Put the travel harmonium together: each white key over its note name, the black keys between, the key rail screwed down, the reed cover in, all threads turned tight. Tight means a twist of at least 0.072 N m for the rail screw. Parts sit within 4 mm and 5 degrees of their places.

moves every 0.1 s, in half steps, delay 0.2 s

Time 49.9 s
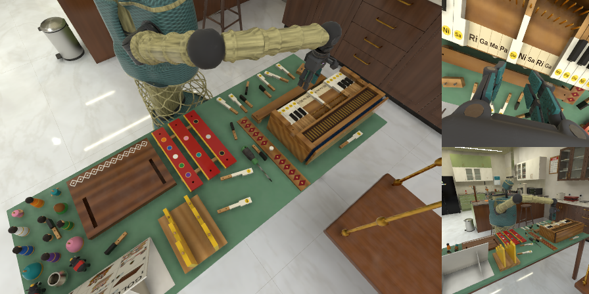C561 R597681439501600500423501436048e489605394

R392516496501496504500
R393514495501494504500
R393514495
R392514498501496502500
R392514498501496502500
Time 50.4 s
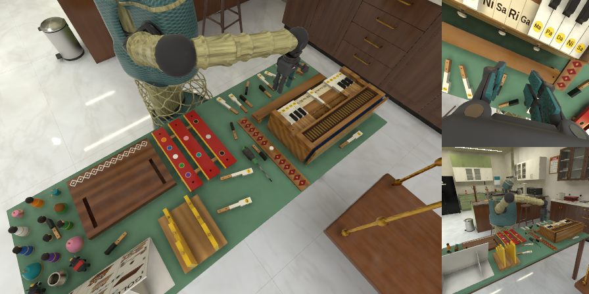C561 R568685438501600500426500433048e468600380

R394516497501496502500
R394516497501496502500
R392514496501496502500
R392514496501496502500
R394516497501496502500
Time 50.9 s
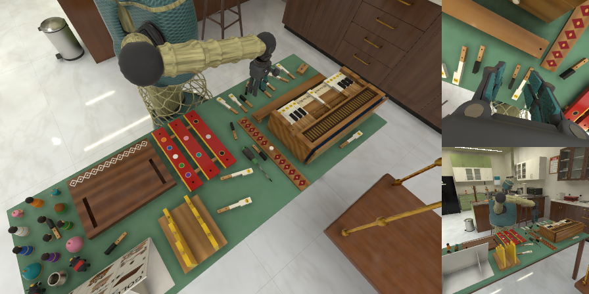C561 R539689437501600500429501430048e447598369

R397518498501496504500
R407526497501496504500e432524472
R424534497499496503500e448528475
R452540499
R481536501
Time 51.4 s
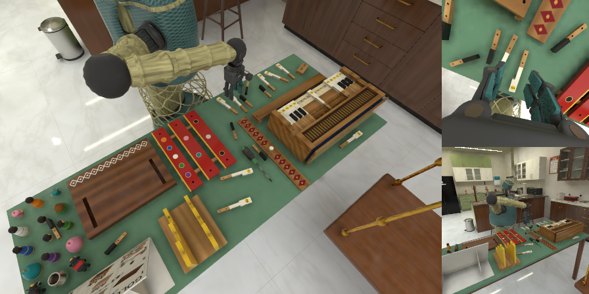C561 R512694435501600500431501427048e425601361

R496522501
hold
hold
hold
R501500502
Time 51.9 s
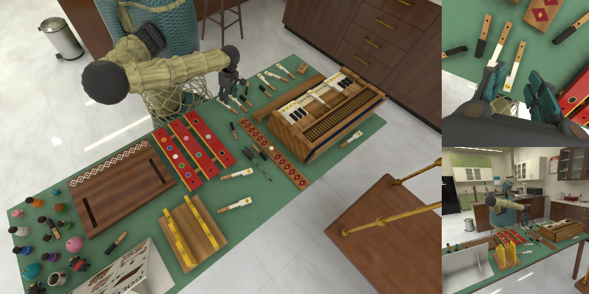C561 R508701435500600500432500427048e422605359

hold
hold
R501522502500500500484
R501546502
R500558500
R500554500
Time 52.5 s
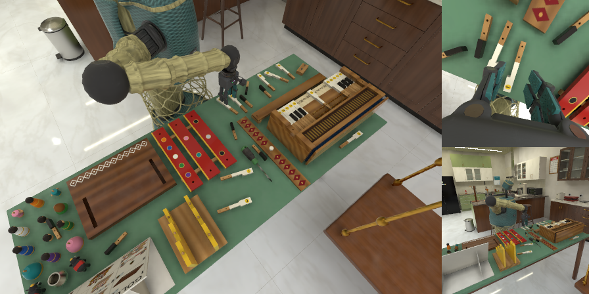C561 R508702435500600500432500427047e423605359

R500544500
R501530502
R501514502
hold
hold
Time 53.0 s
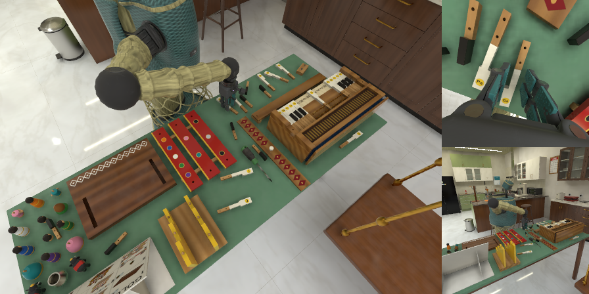C561 R508716435500600500432500427032e429610358

R500500500500500500475
hold
hold
hold
hold
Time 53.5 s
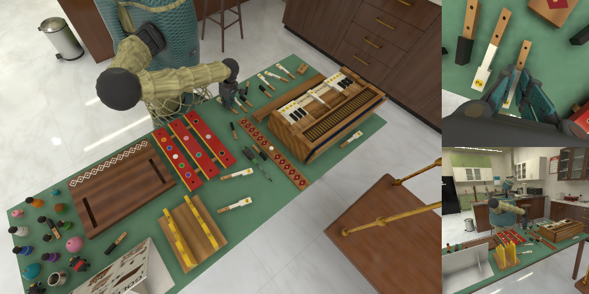C561 R508716435500600500432500427013e429610358

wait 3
R500470500
R500436500e471482502
R501410502500502500500
R504402500500504500500
R519400495501506502500
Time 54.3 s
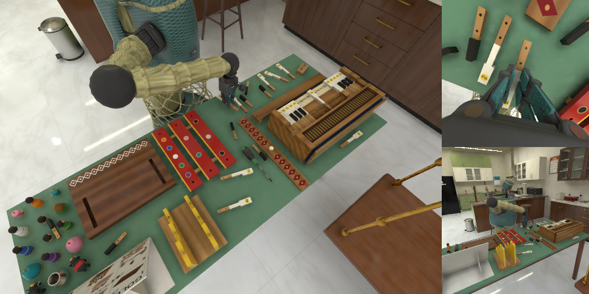C561 R508707435500600500432500427013e426608358

R536404488501506502500
R563428481501504502500e521476516
R585452477500504500500e546486515
R598472472500506500500e560490518
R604482470500506500500e565494518
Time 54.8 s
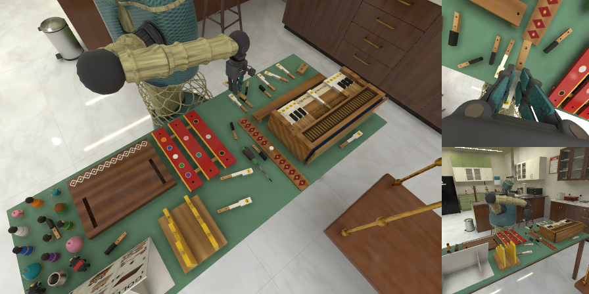C561 R518683432500600501428500430013e422599362

R602486470499504498500e569498519
R604488469497504499500e570498521
R604488469497506499500e570500523
R604488469499506498500
R603486468499504498500
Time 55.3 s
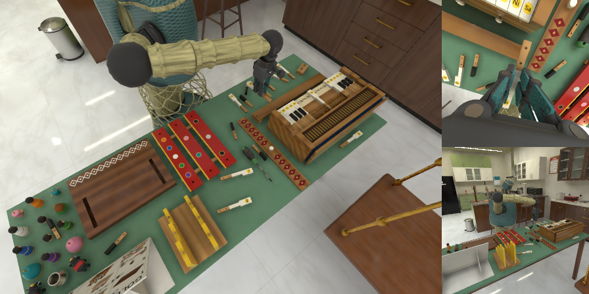C561 R546678424499600501425500434013e440597368

R603488468499504498500
R604488469497506499500
R602488470497506499500
R602490470499506498500
R602494470
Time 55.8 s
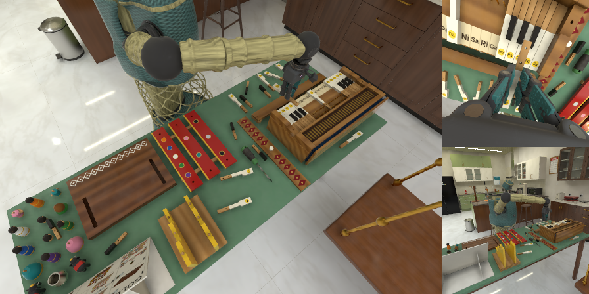C561 R575674416498600501422499438013e460599375

R588514473497504499500
R570534480497504499500
R539542490
R513538495499502496500
R502524499
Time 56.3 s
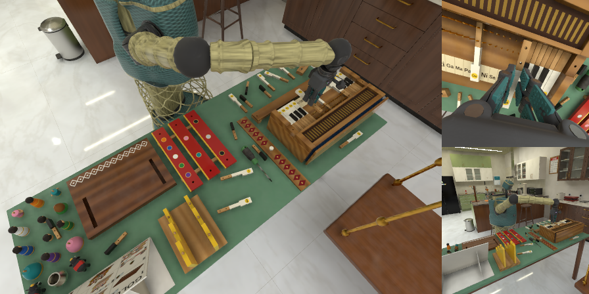C561 R598677409498600501420499441013e480605385

hold
hold
hold
hold
hold
hold
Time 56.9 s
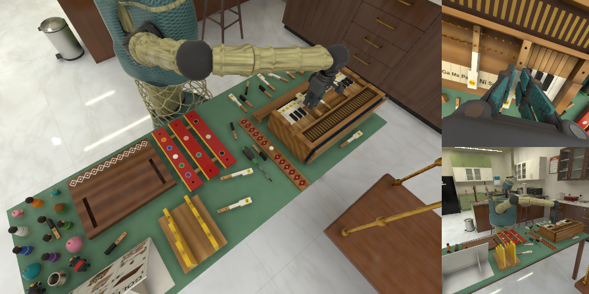C561 R598681409500600501419500441013e481608384

R498502501
R498506501
R500508500498500501500
R500510500
R500510500
R500510500
R500510500
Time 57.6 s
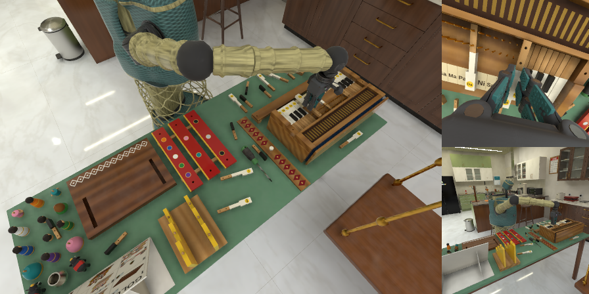C561 R598684409499600500419500441013e482608384

R499510503
R498510501
R500510500
R501512502
R501512502
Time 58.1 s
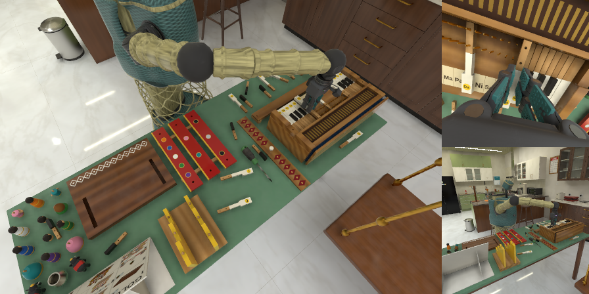C561 R598686409500600500419500441013e482609384

R500508500
R500506500
R500502500500498500500
hold
hold
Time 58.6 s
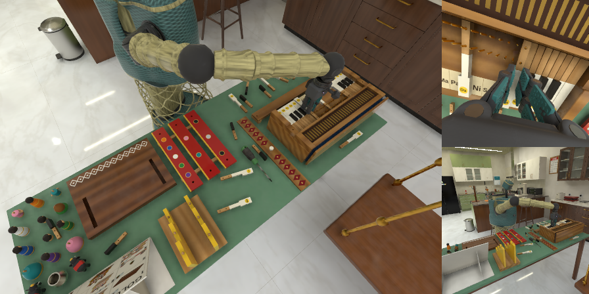C561 R598689409499600500419500441013e482610384

R501500502500500500510
R500500500500500500506
hold
hold
hold
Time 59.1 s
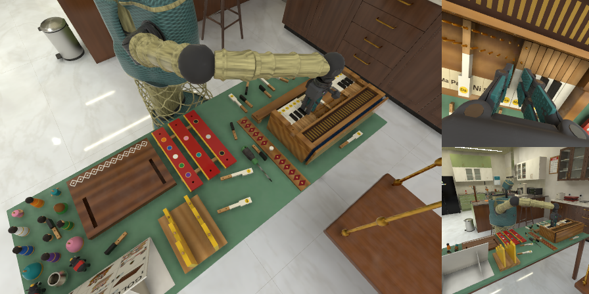C561 R598689409499600500420500440019e482611384

hold
R485476506
R467456515
R433458527e446470475
R408480539500500500529e432472466
R400500542
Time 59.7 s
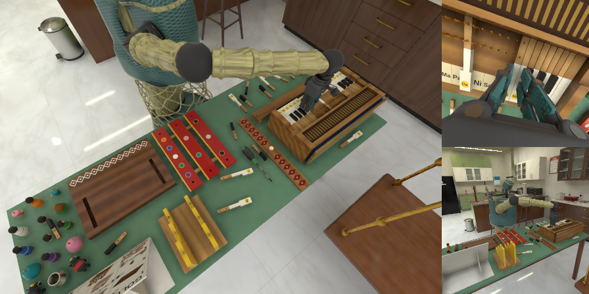C561 R595685410500600500420500441019e479607383

R399504544
R397504545
R395504544503502501500
R395504544
R397506543
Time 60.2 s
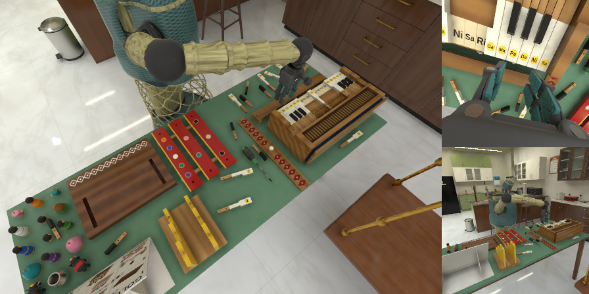C561 R569683421501600499420500441048e460600375

R397506545
R397506545e442492483
R397512543501502502500e445496484
R402524541e454500485
R427546532
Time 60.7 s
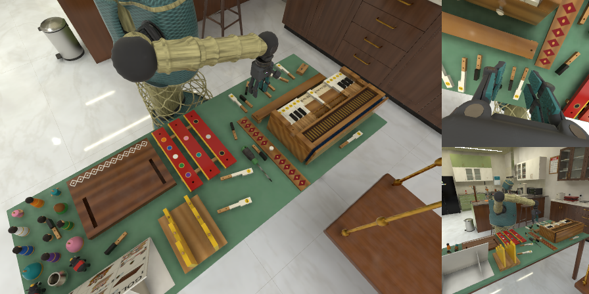C561 R540685433501600500419501441048e442595369

R453566522
R476564511
R493546503
R498522501
R500508500
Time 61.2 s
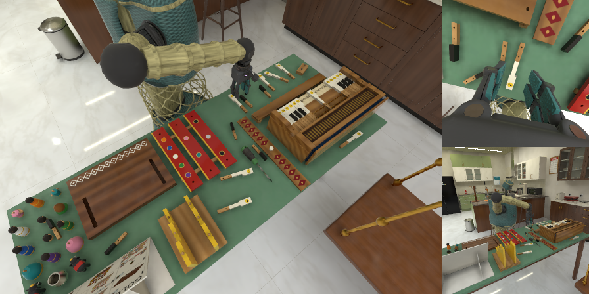C561 R523698440501600500419500442048e437597366

hold
hold
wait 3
R501522502500500500476
R501546504
R501556502
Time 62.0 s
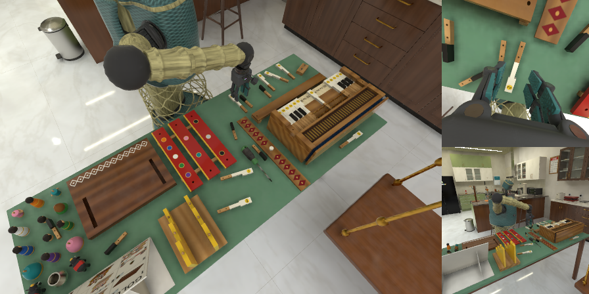C561 R523701440500600500419500442048e438598366

R501554502
R499544503
R499530503500502500500e513518495
R500514500
R500504500500500500500
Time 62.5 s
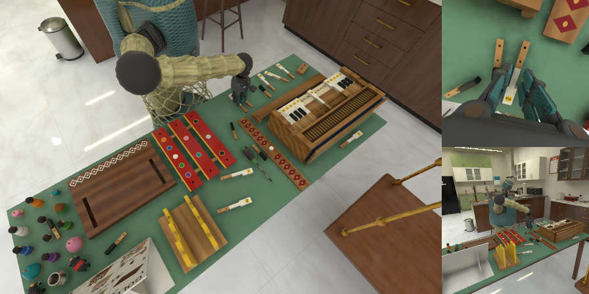C561 R523714440500600500419500442024e444603366

hold
R501500502500500500483
hold
hold
hold
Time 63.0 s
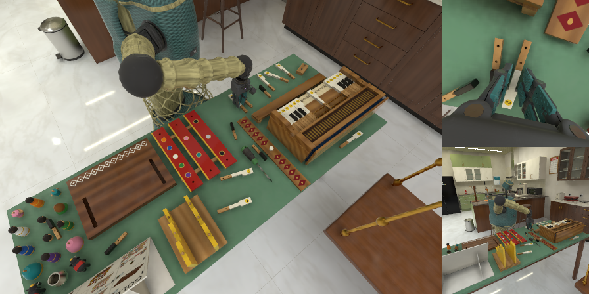C561 R523716440500600500418500443023e445605365

hold
hold
R500470500
R502438499
R511414500
R526408496
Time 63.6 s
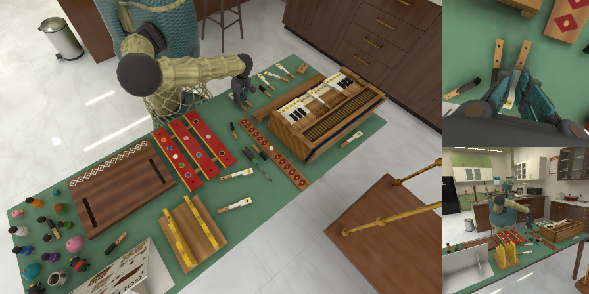C561 R523712440500600500418500443012e444604365

R555418492
R577436490e533488520
R596456488500498500500
R601472485
R604476487
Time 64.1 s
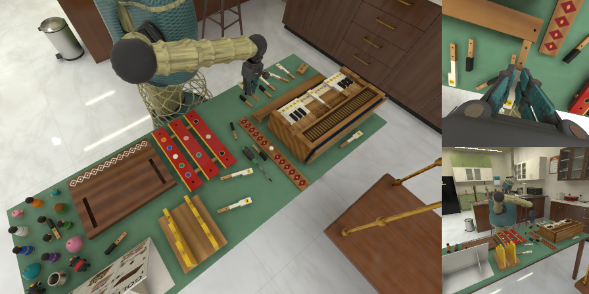C561 R536691438500600500418500442012e443596369

R604478487
R604478487
R604478487
R606478486
R606478486e571518535
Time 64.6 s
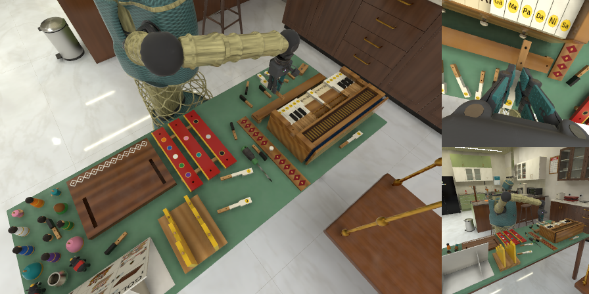C561 R565684435499600501419500442012e460596377

R604480487499498498500
R604480487
R604478487
R606478486497500499500
R606480486
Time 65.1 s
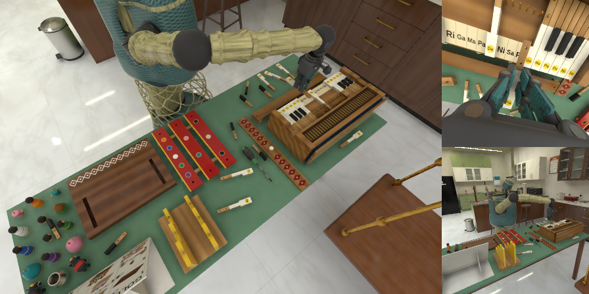C561 R593677431499600502419500441012e480601387

R602486487
R589506488
R573528490
R542540493
R515538499
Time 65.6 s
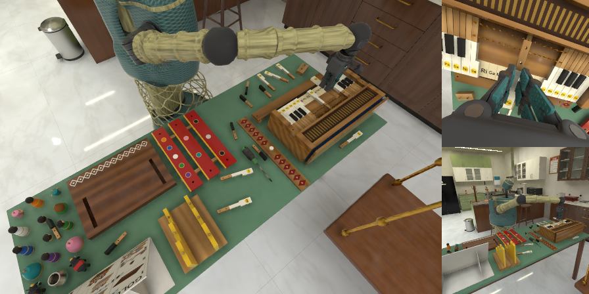C561 R619675428499600501419500441012e500610403

R500522500
R501508502
R500500500
hold
hold
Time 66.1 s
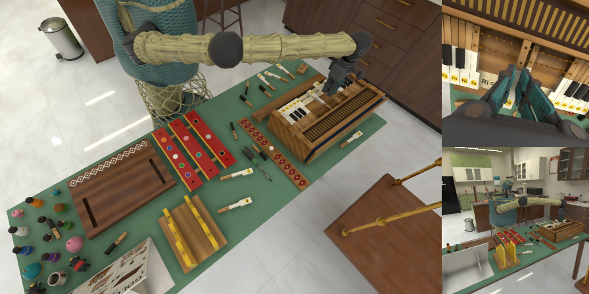C561 R623681427500600501419500441012e505615406

R500500500
hold
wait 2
R500502500
R501506502
R501510502500498500500
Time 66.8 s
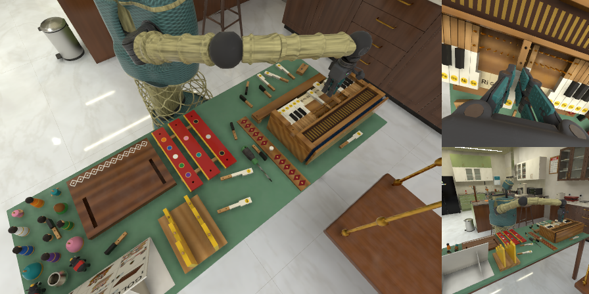C561 R623681427500600501419500441012e505615406

R500510500
R498510501
R498512501
R500512500
R500512500
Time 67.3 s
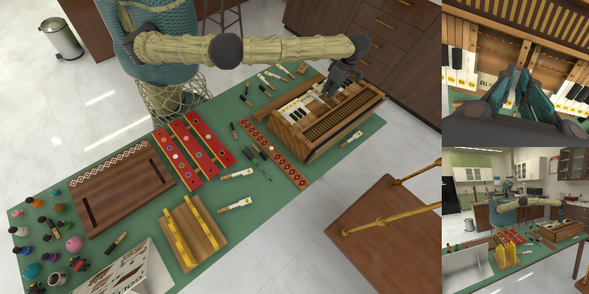C561 R623684427500600501420500440012e505616405

R501512502
R499512503
R501512502
R500512500
R500510500
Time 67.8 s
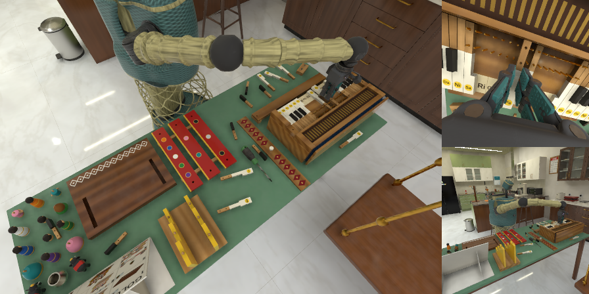C561 R623687427500600501420500440012e505617405

hold
hold
R501500502
hold
hold
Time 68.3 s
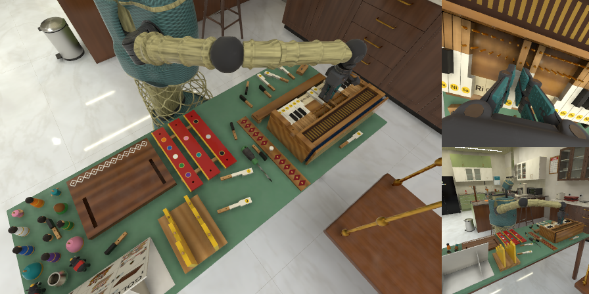C561 R623689427500600501420500440012e505618404

hold
R500500500500500500510
R500500500500500500507
hold
hold
hold
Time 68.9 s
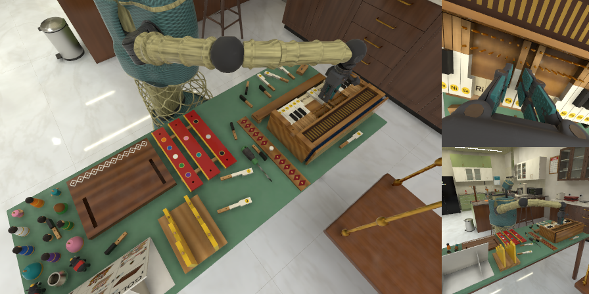C561 R623689427500600500420500441019e506618405

hold
R492476512500498500500
R482456526500496500500
R464462552500490500500
R450484577500486500529
R442498586500484500500
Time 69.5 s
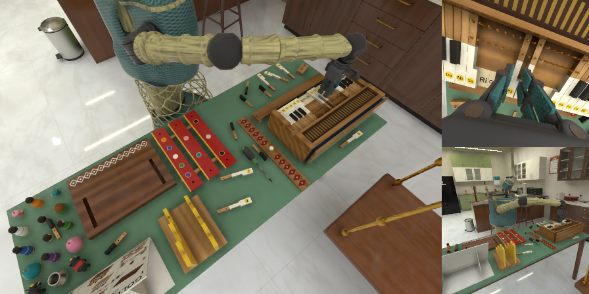C561 R620684431500600500421500439019e504615404

R439500587500484500500
R439504589503484501500
R439504589503484501500
R441506588501484502500
R439504589501484502500
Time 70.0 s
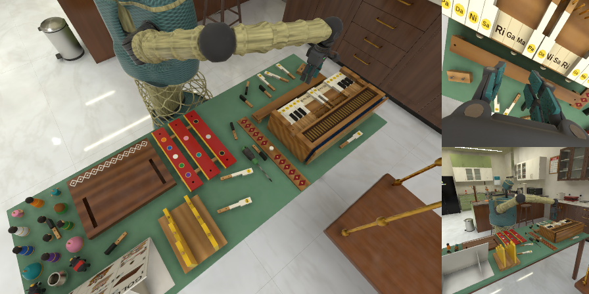C561 R604683455500600500431500427048e497606402

R439504589501484502500
R441506586501484502500
R442516586503484501500
R446528582503484501500
R459548560501486502500
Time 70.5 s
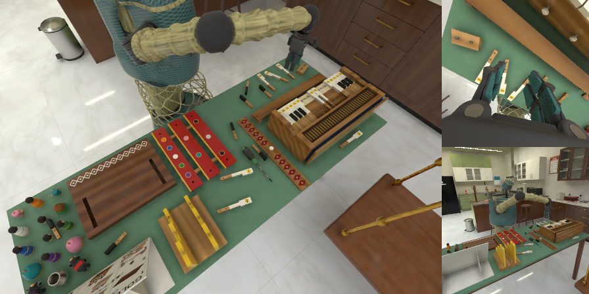C561 R588685478500600500443500418048e496599405

R475562537500488500500
R489560517500490500500
R496544506
R498522501
R500506500
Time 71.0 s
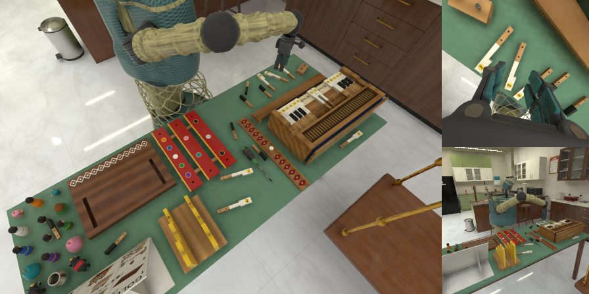C561 R580699490500600499453499412048e499602408

hold
hold
R500500500
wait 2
R500522500500504500484
R499546503500508500500
R499558503500510500500
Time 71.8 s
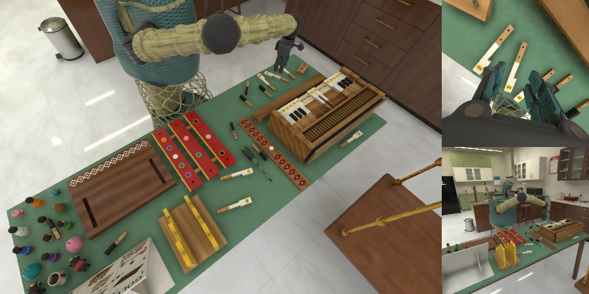C561 R580701490500600500453500412048e500603408

R501554502500508500500
R500544500
R500530500
R498514501
hold
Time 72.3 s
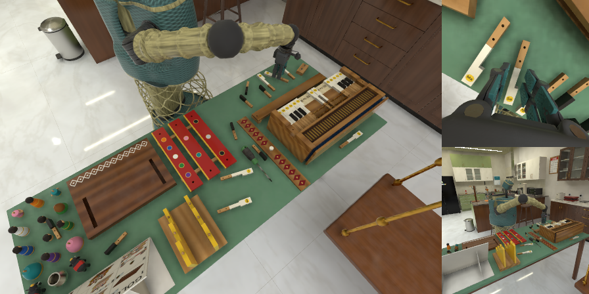C561 R580714490500600500447500415032e504609409

hold
R501500502500500500474
hold
hold
hold
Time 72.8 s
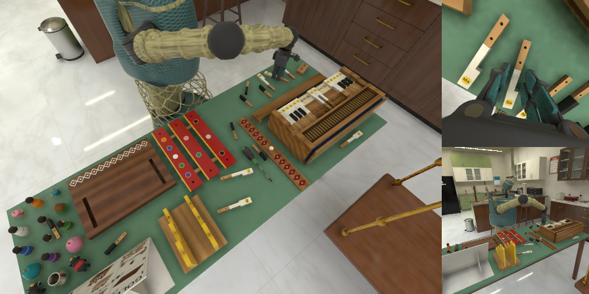C561 R580716490500600500447500415031e505609410

hold
hold
R500468500500502500500
R500434500500504500500
R500408500500506500500
R502398495500510500500e470460494
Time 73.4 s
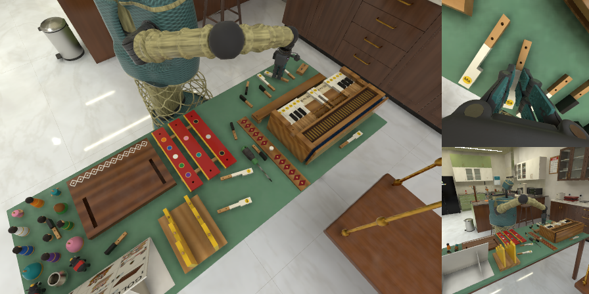C561 R580714490500600500447500415012e504608410

R509398479500512500500
R516408458501512502500
R527432434501512502500
R535462412500512500500
R541484399500512500500
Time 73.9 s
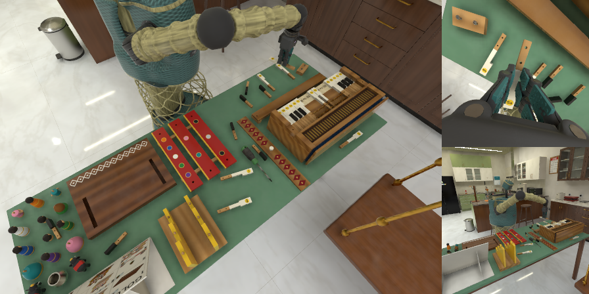C561 R582687486500600500439500421012e495597407

R542490397498512501500
R541492399498512501500
R539494400497512499500
R540496397499512498500
R541494399500512500500
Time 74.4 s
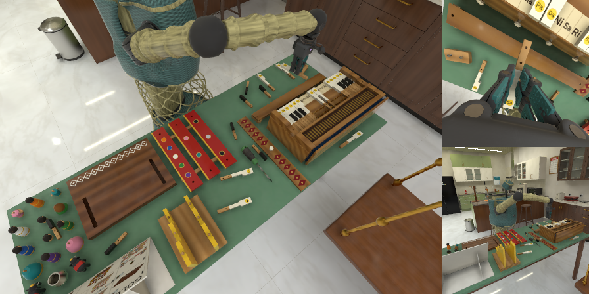C561 R592681459499600501431500428012e491600399

R541492399498510501500
R540494402497510499500
R538496407497512499500
R533500417497510499500
R523510442497506499500
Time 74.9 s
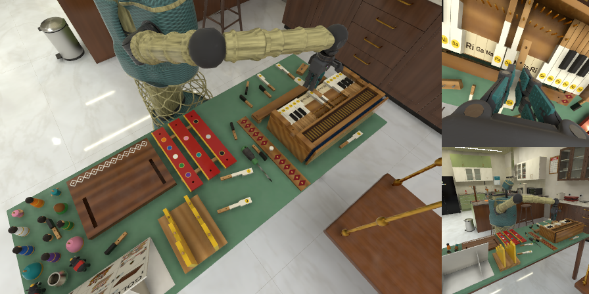C561 R604679431499600501423500436012e490606394

R515516467
R508510486
R503502497500500500500
hold
hold
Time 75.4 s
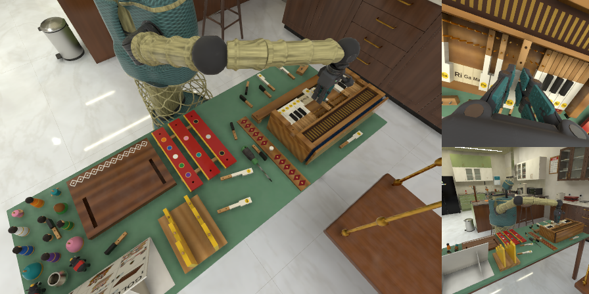C561 R609681417499600500420500440012e492610393

hold
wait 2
R499502503
R499508503
R501510502
R501510502
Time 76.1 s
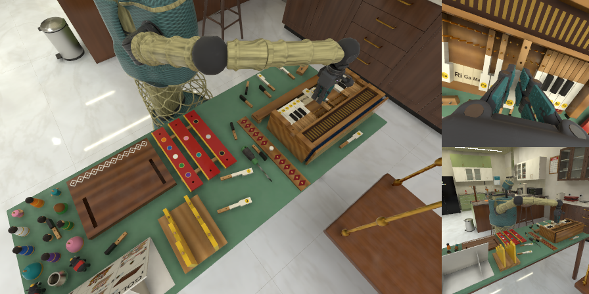C561 R609681417499600500420500440012e492610393

R500510500
R498510501
R498510501
R500510500
R501510502
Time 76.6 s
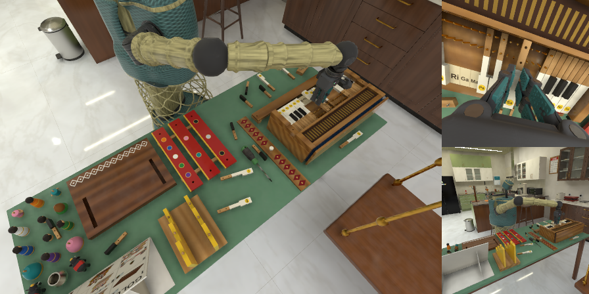C561 R609685417499600500420500440012e492611393

R501510502
R500510500
R500512500
R500510500
R500508500
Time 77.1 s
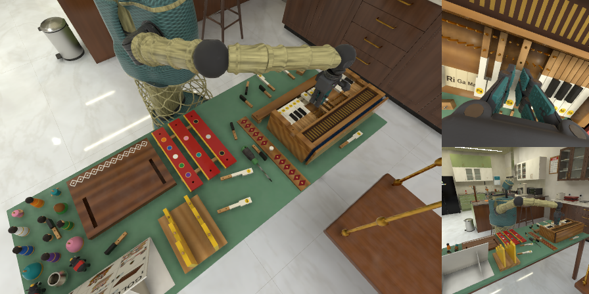C561 R609688417499600500420500440012e493613393

hold
hold
hold
R500500500500500500510
R500500500500500500506
hold
